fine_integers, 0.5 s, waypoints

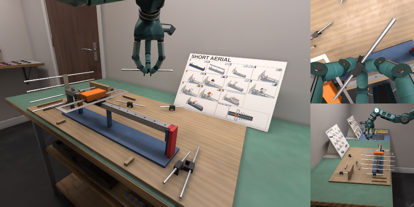R 685 -53 228, 7 2 -100, -76 -64 -7, 13, tips 0 -19 152, 11 7 151, -11 6 150. Base. Camera 268 -361 315, 77 51 -38, 56 -82 5
68488,-5314,22764,-28007,13070,-786,1344,0,-1913,15216,1145,661,15128,-1101,636,15004,0,0,0

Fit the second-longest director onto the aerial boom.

60148,-3752,17764,-30003,2788,-2840,0,0,-748,14659,535,-445,14663,-1183,175,14943,54,0,0
